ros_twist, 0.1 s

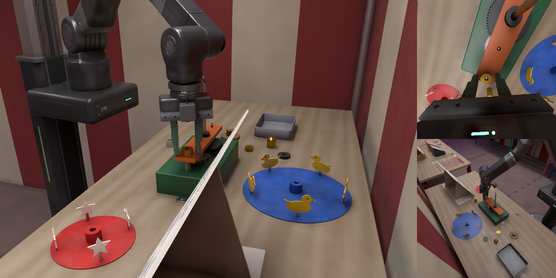R 603 -286 115, 0 0 -100, 82 58 0, 38. Base. Camera 959 -911 426, -40 83 -38, 90 43 -1

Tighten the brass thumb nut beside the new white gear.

twist: {linear: {x: -0.004, y: 0.008, z: 0.002}, angular: {x: 0.01, y: 0.00, z: 2.11}}
gripper: {position: 0.038}
cmd_vel: {linear: {x: 0.000, y: 0.000}, angular: {z: 0.00}}
